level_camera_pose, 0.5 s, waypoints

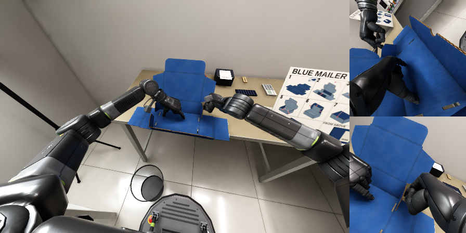R 149 439 433, -32 92 22, 11 -20 97, 0, tips 21 45 81, 17 47 124, 6 43 75, -10 41 66, -22 39 60. L -14 497 429, 3 99 14, -98 1 17, 71, tips 15 12 123, 15 -104 124, 6 -44 75, -10 -40 66, -21 -39 59. Base. Head 10 43. Camera 1311, -1 76 65, 100 2 0
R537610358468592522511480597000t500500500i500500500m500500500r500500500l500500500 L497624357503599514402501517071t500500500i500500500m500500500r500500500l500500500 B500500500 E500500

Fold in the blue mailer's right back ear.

R525613365481588544513457590000i500499500 L496627357502599513402500517057t501488503i501512503r500500501 E501500
